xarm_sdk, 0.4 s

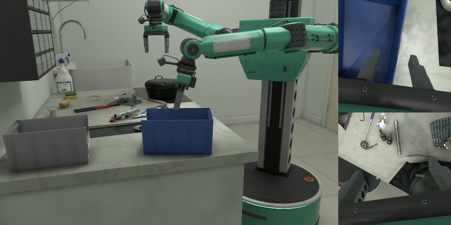R 400 -492 1027, 0 0 -100, 0 -100 0, 110. L 727 -181 859, 12 -22 -97, -88 -48 0, 48. Camera 1622 358 1128, -81 -52 -27, -53 84 -2
right.set_servo_cartesian([399.7, -491.7, 1027.3, -179.9, 0.1, 0.0])
right.set_gripper_position(850)
left.set_servo_cartesian([726.7, -181.3, 859.4, -179.9, -14.5, -61.5])
left.set_gripper_position(375)

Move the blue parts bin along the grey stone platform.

right.set_servo_cartesian([399.9, -491.6, 1027.3, -179.9, 0.0, 0.0])
left.set_servo_cartesian([724.2, -182.6, 806.4, -179.9, -14.9, -61.0])
left.set_gripper_position(324)
